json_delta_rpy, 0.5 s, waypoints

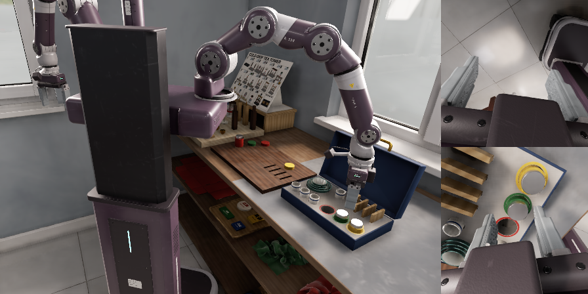R 23 -629 116, 0 -1 -100, -98 20 0, 51. L 202 516 258, 0 0 -100, 0 -100 0, 94. Base. Camera -825 -399 645, 89 19 -42, 22 -97 3

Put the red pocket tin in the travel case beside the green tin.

{"right": {"position": {"x": 172.5, "y": 103.6, "z": 0.5}, "rotation": {"roll": 0.5, "pitch": -0.2, "yaw": 0.0}}, "left": {"position": {"x": 0.9, "y": -0.1, "z": -0.2}, "rotation": {"roll": -0.1, "pitch": 0.0, "yaw": 0.0}}}
